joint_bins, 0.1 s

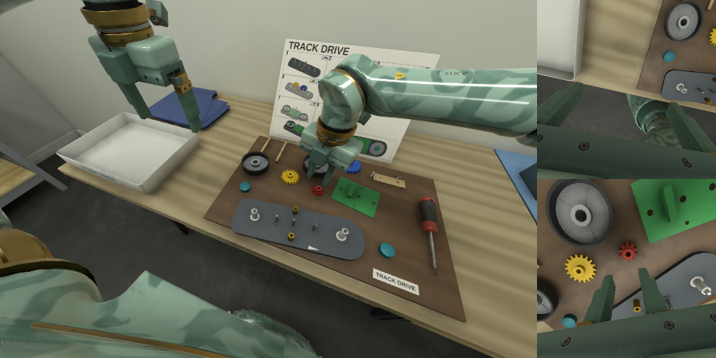R joints 114 9 -101 90 -107 97 -111, 484 15 88, 0 0 -100, -34 -94 0, 32. L joints 142 68 -102 121 164 -131 103, 388 310 237, 0 0 -100, 0 -100 0, 110. Torso joints 246. Base. Camera 177 27 424, 59 23 -78, 36 -93 0

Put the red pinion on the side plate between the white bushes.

124 128 127 127 125 126 128 74 128 128 128 128 128 128 128 255 128 128 128 128
